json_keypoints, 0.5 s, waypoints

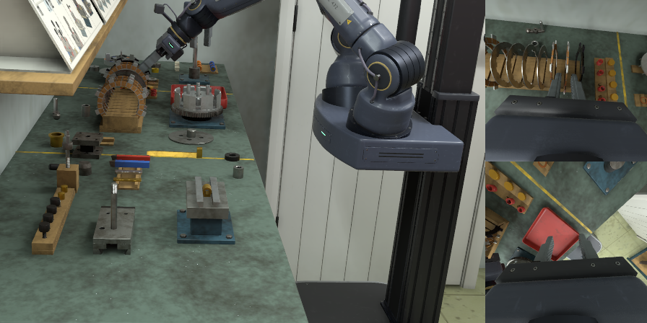R 491 -299 158, 0 0 -100, -71 -70 0, 50. L 655 -124 112, 71 -1 -71, -2 -100 0, 18. Base. Camera 606 1759 507, -12 -94 -33, -99 11 7
{"right": {"points": [490.8, -299.0, 277.9, 516.0, -274.6, 157.9, 466.1, -323.5, 157.9]}, "left": {"points": [570.3, -122.7, 196.9, 654.6, -143.1, 111.8, 655.2, -104.8, 111.9]}, "base": [0.0, 0.0, 0.000]}

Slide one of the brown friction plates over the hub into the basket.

{"right": {"points": [490.8, -298.8, 277.8, 512.5, -278.2, 157.9, 469.7, -320.0, 157.8]}, "left": {"points": [570.0, -122.4, 197.7, 654.5, -133.7, 112.7, 654.8, -113.7, 112.7]}, "base": [0.0, 0.2, 0.000]}
